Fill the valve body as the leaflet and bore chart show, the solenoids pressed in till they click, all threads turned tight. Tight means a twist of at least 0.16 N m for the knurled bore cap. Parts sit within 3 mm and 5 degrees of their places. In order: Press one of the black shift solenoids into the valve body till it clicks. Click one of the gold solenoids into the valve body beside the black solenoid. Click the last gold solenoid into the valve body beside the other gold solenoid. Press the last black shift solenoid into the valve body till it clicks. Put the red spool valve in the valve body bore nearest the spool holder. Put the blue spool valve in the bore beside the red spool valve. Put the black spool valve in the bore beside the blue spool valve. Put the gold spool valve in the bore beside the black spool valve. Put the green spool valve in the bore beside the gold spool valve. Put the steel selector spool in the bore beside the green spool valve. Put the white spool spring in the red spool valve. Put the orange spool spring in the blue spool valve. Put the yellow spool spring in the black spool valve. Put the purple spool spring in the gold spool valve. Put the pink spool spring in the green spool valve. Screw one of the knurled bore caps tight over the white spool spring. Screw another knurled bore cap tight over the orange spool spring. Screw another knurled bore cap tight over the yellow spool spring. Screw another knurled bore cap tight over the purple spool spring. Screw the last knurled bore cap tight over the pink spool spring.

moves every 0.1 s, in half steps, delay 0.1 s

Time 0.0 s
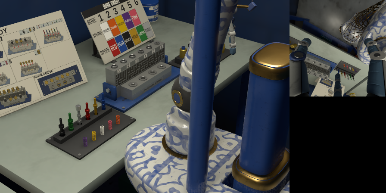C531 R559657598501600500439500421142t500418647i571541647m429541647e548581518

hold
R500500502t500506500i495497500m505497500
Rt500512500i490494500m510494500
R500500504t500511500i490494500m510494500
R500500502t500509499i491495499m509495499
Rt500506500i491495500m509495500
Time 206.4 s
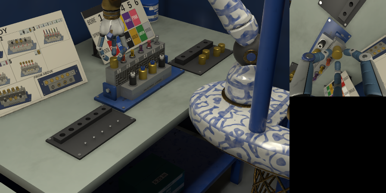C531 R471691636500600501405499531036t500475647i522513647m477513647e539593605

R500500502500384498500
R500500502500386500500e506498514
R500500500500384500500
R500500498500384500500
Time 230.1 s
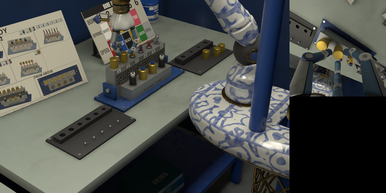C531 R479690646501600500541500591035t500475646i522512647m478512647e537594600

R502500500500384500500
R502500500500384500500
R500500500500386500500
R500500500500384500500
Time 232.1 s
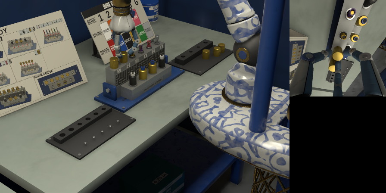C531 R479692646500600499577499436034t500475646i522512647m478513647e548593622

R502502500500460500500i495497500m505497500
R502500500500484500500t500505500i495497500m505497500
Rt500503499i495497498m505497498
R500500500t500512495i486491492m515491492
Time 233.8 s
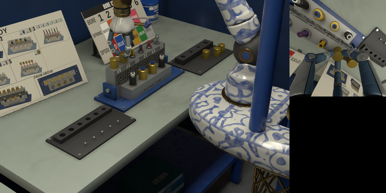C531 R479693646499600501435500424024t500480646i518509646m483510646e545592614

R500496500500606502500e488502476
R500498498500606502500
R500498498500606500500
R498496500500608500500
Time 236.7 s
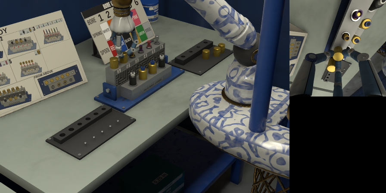C531 R479693647500600499573500432026t500480647i520511647m483511647e527602587

R502488498500418500500t500499499i500500499m498501499
R502490500500392500500t500498500i500500499m498502500
R500494502502384500500t500496500i502501499m497502500
R500498502502384500500m496502500
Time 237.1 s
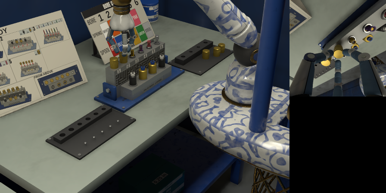C531 R479690646500600499600500493029t500478646i521511647m482512646e532597592

R500500500500384500500t500497500i501501500
R502500500500384500500
R502498500500384500500i500501500
R500498500500384500500
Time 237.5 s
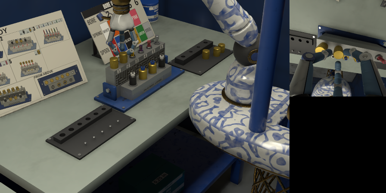C531 R479690646501600500568500573035t500475646i522512646m478513646e536594598

R500500502502384500500
R500500502502384500500e510494516
R500498500500384500500
R500500500500386500500
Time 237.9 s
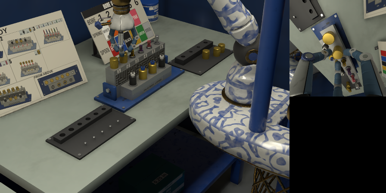C531 R479690646500600501485499599035t500474646i522513646m478514646e539593602

R502500500500386498500
R502500500500384498500
R500500500500384500500
R500498500500384500500
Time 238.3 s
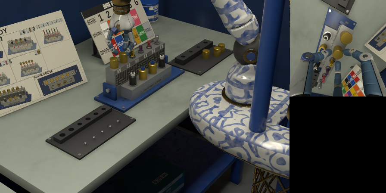C531 R479690646500600501414500551035t500474646i522513646m478514646e542592607

R500498500500384500500
R500500500500386500500
R502500502500386500500
R502500502502384498500
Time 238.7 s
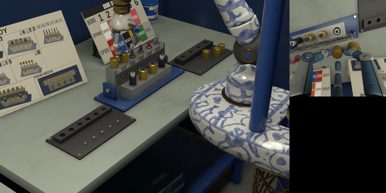C531 R479690646499600500406499465035t500474646i522513646m478514646e545591612

R500500500502384498500
R500500500500386500500
R500502500500384500500e506500514
R500506500500384498500
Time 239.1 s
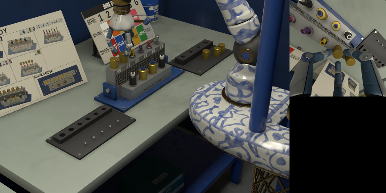C531 R479690647499600500468500405035t500474646i522513646m478514646e546591615

R500508498500384498500
R502508502500384500500
R502508502500384500500
R500506500500392500500t500502500i498499500m501499500
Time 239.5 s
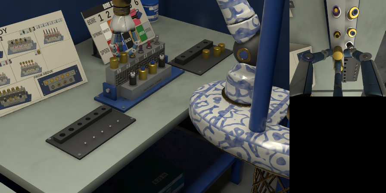C531 R479692646500600499544500410035t500474646i522513646m478514646e547592619

R500504500500426500500t500504500i496498500m503498500
R500502500500462500500
R500500500500484500500t500504500i496498500m503498500
Rt500504500i496498500m503498500
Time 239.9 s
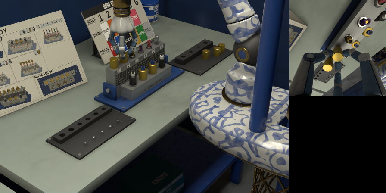C531 R479693646500600499587500451029t500478646i519511646m480512646e548593623

Rt500499500i500499500m499500500
Rt500507497i490494495m509494496
R500500500500508500500t500515493i481489489m519489490
R500500500500544500500t500521489i474485483m525485484
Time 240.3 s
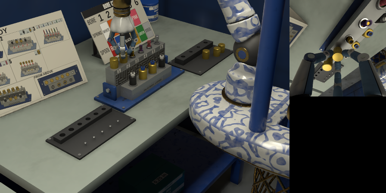C531 R479693647500600499586500449025t500479646i517510646m482511646e548593622

R500498500500584500500i475486484
R500498498500602502500m523485485
R500498498500604502500
R500498500500604500500m522484485e488498476
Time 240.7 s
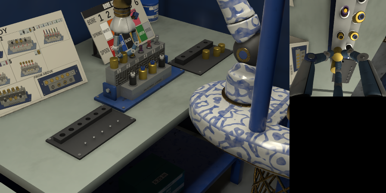C531 R480693646499600499532500405024t500480646i517509646m483512645e547592619

R498498500500602500500
R498498500500602500500
R498498500500604500500
R498498500500604500500i475488485
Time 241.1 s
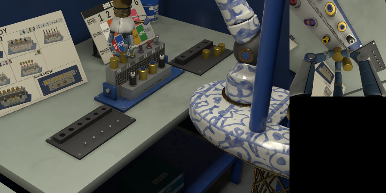C531 R479693646500600500455500410024t500480646i517509646m483511645e545592614

R498498500500604502500
R498498500500602502500
R498498500500604500500
R498498500500604500500
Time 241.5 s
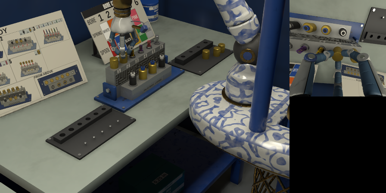C531 R479693646500600500405500470024t500480646i517509646m483511645e543592611

R500498500500602500500i475489485m521484486e488502476
R500498500500604500500
R500498500500604500500
R500498500500604500500
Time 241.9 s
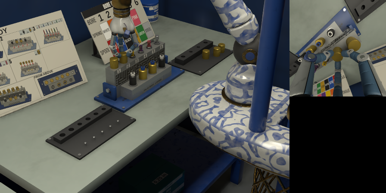C531 R479693646500600501412500547024t500480646i516510645m482511645e540593606

R500498500500604500500
R500498500500602502500m522484485
R500498500500602502500
R500498500498602500500
